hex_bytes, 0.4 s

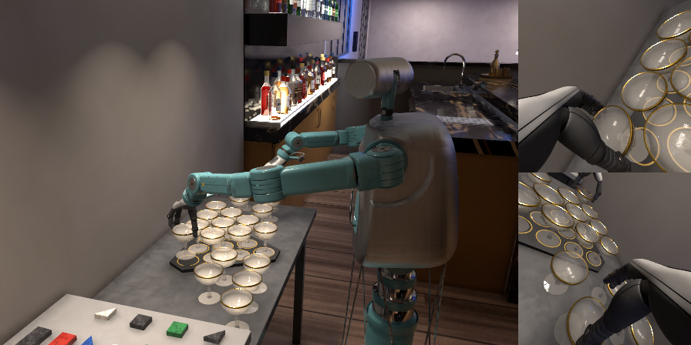R 54 631 1733, 0 100 1, -97 0 -26, 96, tips 15 -9 124, 21 101 126, 4 102 126. L -246 646 1359, 0 100 0, 77 0 -63, 81, tips 15 1 125, 21 -95 126, 4 -94 125. Base. Camera 783, 0 31 95, 100 -1 0

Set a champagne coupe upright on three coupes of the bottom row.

74B7BA8887FE8068270138008008008008008008008008008008008008008008004F5800800800800800800800800800800800800
